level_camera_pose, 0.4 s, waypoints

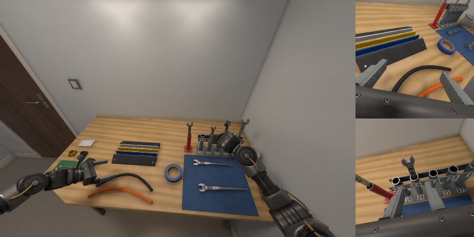R 229 568 522, 4 65 76, 100 0 -6, 42. L -374 652 367, 66 53 53, 66 -8 -75, 110. Base. Camera 789, 0 63 77, 100 0 0
R557642381504565576600500494042 L406663342566553553566492425110 B500500500

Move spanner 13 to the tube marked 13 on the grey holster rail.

R557652400501574567600499499042 L406664342566553553566491426110
